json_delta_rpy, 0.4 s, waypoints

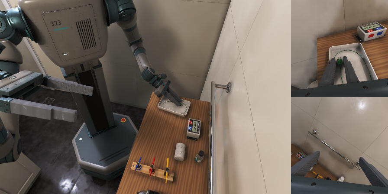R 542 -81 1265, 53 81 -25, 82 -42 38, 128. L 334 450 773, 66 47 -59, 58 -82 0, 25. Camera 864 -80 1566, -61 34 -72, 49 87 -1

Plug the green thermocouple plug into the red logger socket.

{"right": {"position": {"x": -0.3, "y": 0.0, "z": 0.2}, "rotation": {"roll": 0.0, "pitch": -0.1, "yaw": 0.0}}, "left": {"position": {"x": 0.2, "y": 0.0, "z": -0.8}, "rotation": {"roll": 0.1, "pitch": -0.6, "yaw": 0.0}, "grip": 0.00}}
